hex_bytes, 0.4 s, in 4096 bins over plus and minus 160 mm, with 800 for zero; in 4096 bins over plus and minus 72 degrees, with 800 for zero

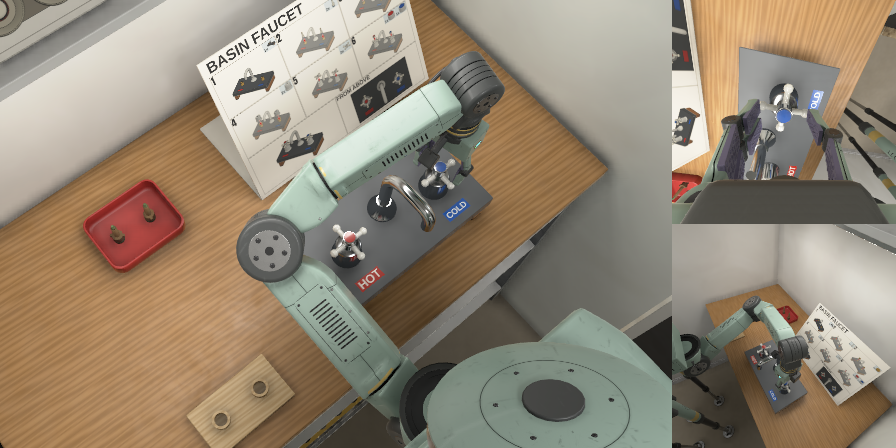R 234 1171 595, 0 100 0, 78 0 -63, 60. Base. Camera 1328, 4 92 38, 100 -5 0

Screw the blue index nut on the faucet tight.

81CA0B6047FE8016FE803800800800
